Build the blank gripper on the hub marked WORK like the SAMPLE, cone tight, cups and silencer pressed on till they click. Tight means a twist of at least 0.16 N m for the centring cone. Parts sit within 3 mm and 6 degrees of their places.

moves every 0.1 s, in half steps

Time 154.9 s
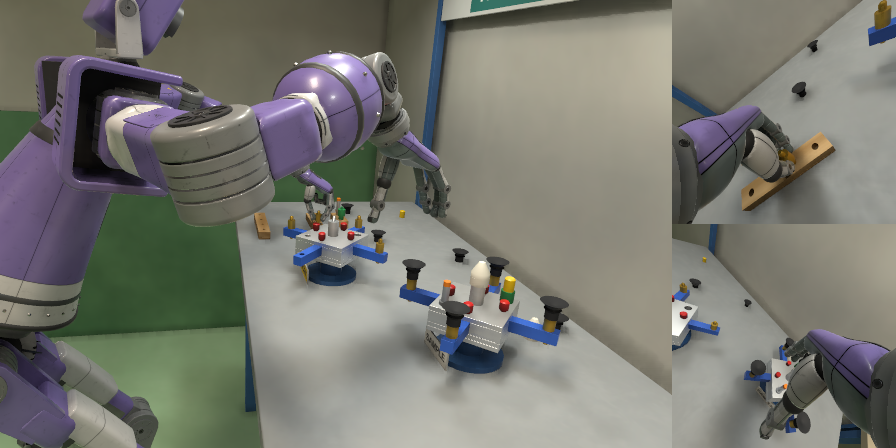C518 R529556439500600500584500554096t515488623i521606624m504606625r487607622e472525362 L494607593500600500401500486010t515466624i524441626m506442625r490460562e402532583

L500488500
L500472498r500500497
L499452494
L499436484r500499497
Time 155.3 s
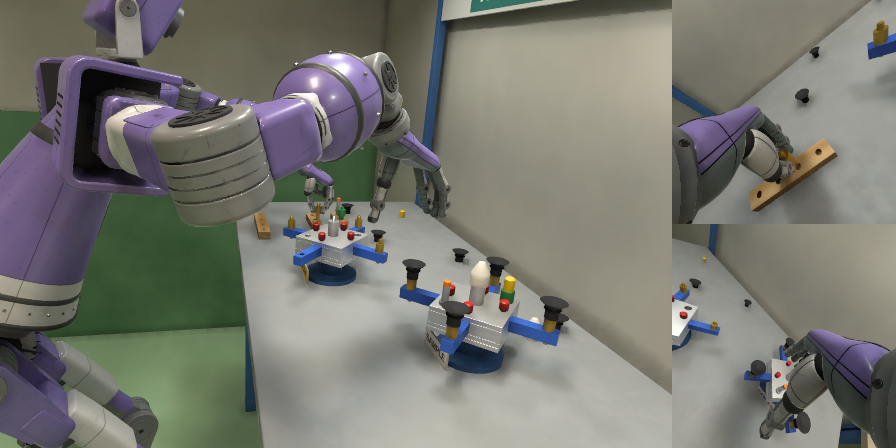C518 R529556439500600500584500554096t515488623i521606624m504606625r487607622e472525362 L494601593500600500401500486010t515467624i524442626m506443625r490460559e400529583

L498430456e484454503
L495430430e484448501
L495438414500502500500m500506498r500499499
L494448401
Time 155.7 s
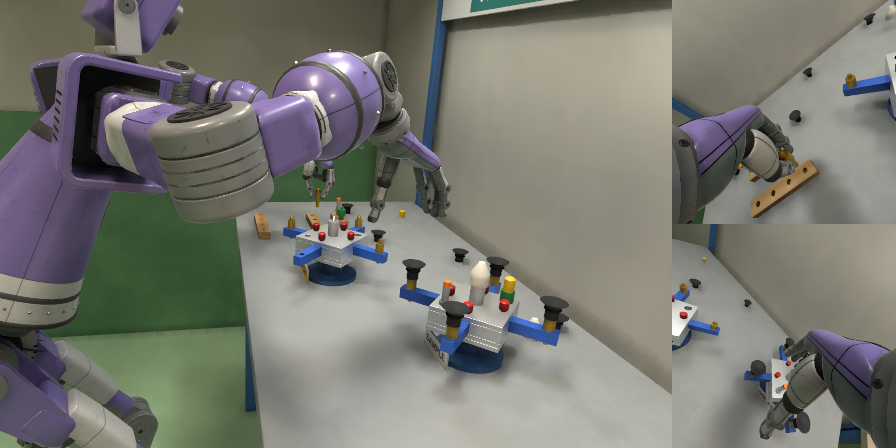C518 R529556439500600500584500554096t515488623i521606624m504606625r487607622e472524362 L493586577501600500401501486010t515467624i524442626m506443625r490458557e397519583

L492458398
L493460396500502500500r500499499e513470494
L495462391e520466488
L493468392498502502500
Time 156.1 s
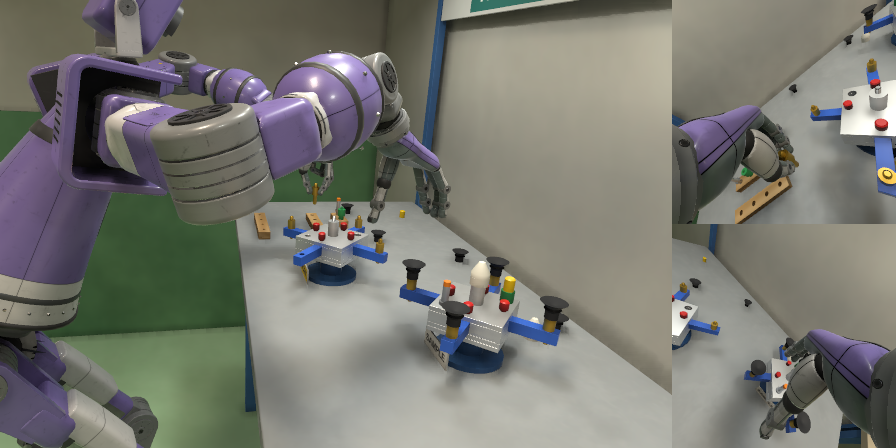C518 R529556439500600500584500554096t515488623i521606624m504606625r487607622e472525362 L492577555501600501401501487010t515467624i524442626m506443625r490457556e399513582

L493472392498502502500
L493478392
L494480389500502500500e548478475
L494484389e555474468
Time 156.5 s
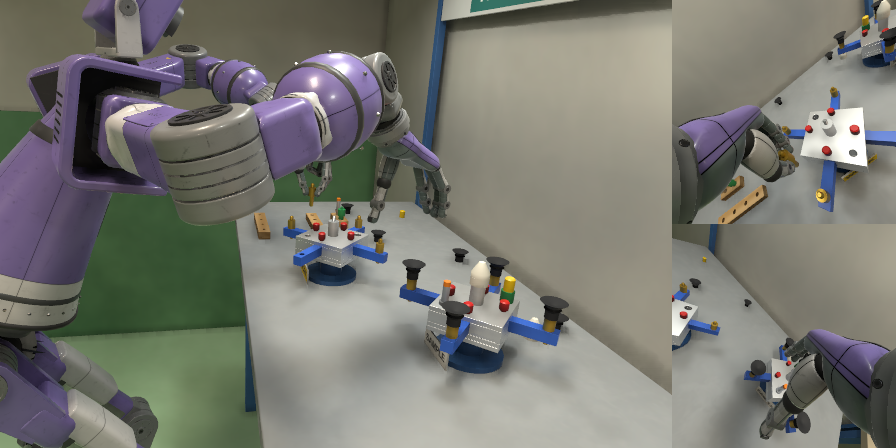C518 R529556439500600500584500554096t515488623i521606624m504606625r487607622e472525362 L490573534500600500401500488010t515467624i524442626m506443625r490457556e408509578

L494488387498504500500e562480460
L492492390e563484456
L492498388e568484449
L492506388500502500500
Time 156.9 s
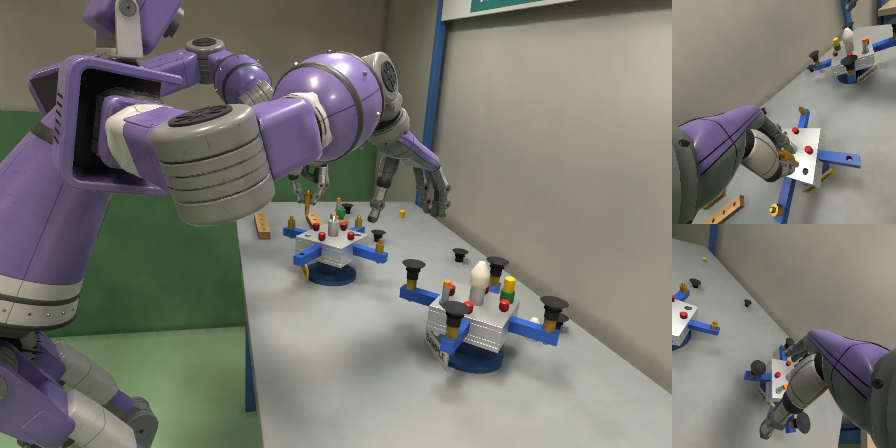C518 R529556439500600500584500554096t515488623i521606624m504606625r487607622e472525362 L489571510500600500401500490010t515467624i524442626m506443625r490457556e422505568

L493520396
L494532408500502500500
L497544436
L500548464e535526467
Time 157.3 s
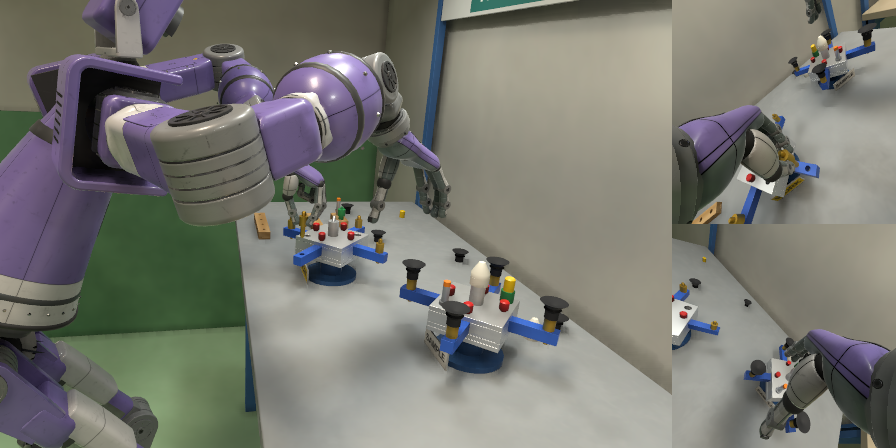C518 R529556439500600500584500554096t515488623i521606624m504606625r487607622e472525362 L488579490500600500400500491010t515467624i524442626m506443625r490457556e435508557

L499542486
L499526496
L498512500
hold
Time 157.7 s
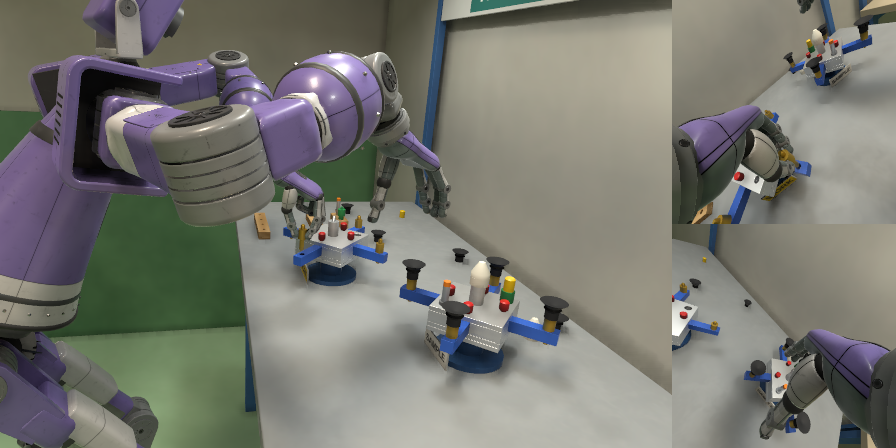C518 R529556439500600500584500554096t515488623i521606624m504606625r487607622e472525362 L487584489500600500400500491010t515467624i524442626m506443625r490457556e438511555

hold
hold
L502500502502500498500
L502502502501500496500
L502506502
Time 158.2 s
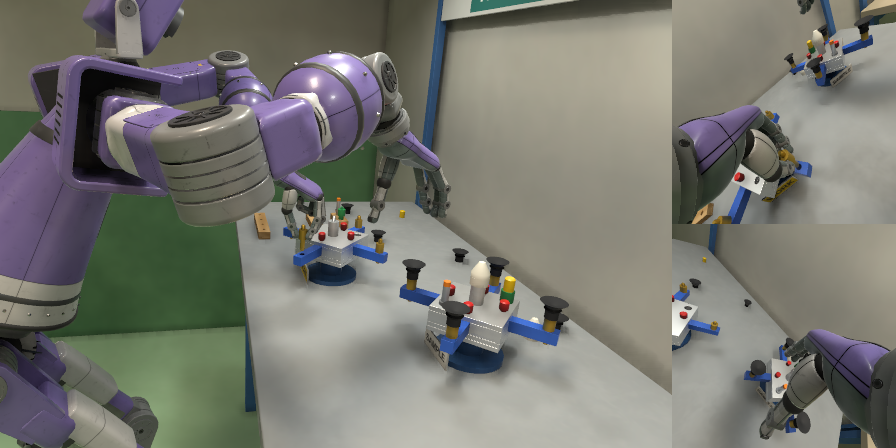C518 R529556439500600500584500554096t515488623i521606624m504606625r487607622e472525362 L488584489502600500400502491010t515467624i524442626m506443625r490457556e438512555

L502508502
L500510500
L500512500
L500512500
